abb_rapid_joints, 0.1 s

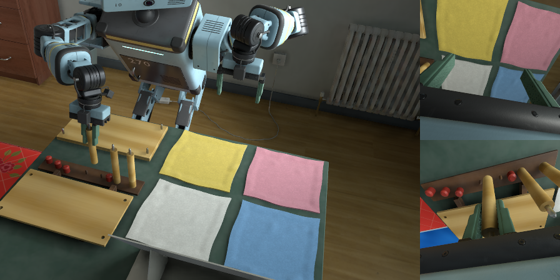R joints 139 2 -94 62 92 -87 59, 634 17 150, 21 -1 -98, -1 100 -1, 21. L joints 22 121 34 98 123 -102 24, 438 428 304, 0 0 -100, 0 100 0, 110. Torso joints 262. Base. Camera 1453 595 981, -74 -18 -65, -29 96 7
T_ROB_R: MoveAbsJ [138.6,2.0,-93.8,62.4,92.5,-87.3,59.4], vmax, fine, tool0;
T_ROB_R: g_MoveTo 21.2;
T_ROB_L: MoveAbsJ [22.2,121.1,34.3,97.7,123.1,-101.7,24.4], vmax, fine, tool0;
T_ROB_L: g_MoveTo 110.0;
Set_torso [262.5];
Set_base [0.0,0.0,0.0];

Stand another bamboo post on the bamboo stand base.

T_ROB_R: MoveAbsJ [140.0,10.6,-94.3,75.3,93.7,-87.3,63.7], vmax, fine, tool0;
T_ROB_R: g_MoveTo 0.0;
T_ROB_L: MoveAbsJ [22.3,121.2,34.4,97.6,123.2,-101.9,24.4], vmax, fine, tool0;
Set_torso [261.3];
Set_base [0.2,0.2,0.0];
